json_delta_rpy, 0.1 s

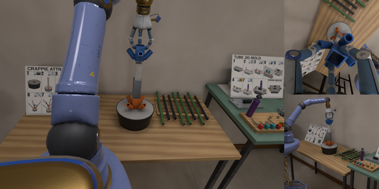R 579 -241 479, 18 -2 -98, -98 13 -18, 53, tips 0 -41 146, 28 16 147, -27 15 147. Base. Camera -218 -76 704, 82 -21 -53, -19 -98 8

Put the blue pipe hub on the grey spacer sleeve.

{"arm": {"position": {"x": 0.1, "y": 0.3, "z": -3.0}, "rotation": {"roll": -0.2, "pitch": -0.2, "yaw": 0.3}, "grip": 0.26}}
